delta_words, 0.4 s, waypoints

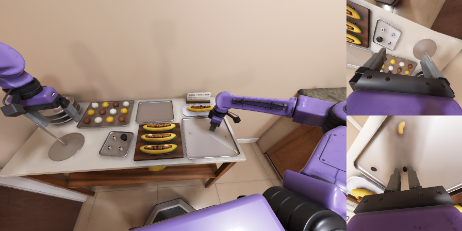R 234 559 408, 0 100 1, -44 0 -90, 23. L -407 326 270, 0 100 0, -98 0 -22, 94. Base. Camera 591, 0 74 67, 100 0 0

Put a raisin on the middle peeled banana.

R left 1 down 14 near 2 L right 0 B500500500
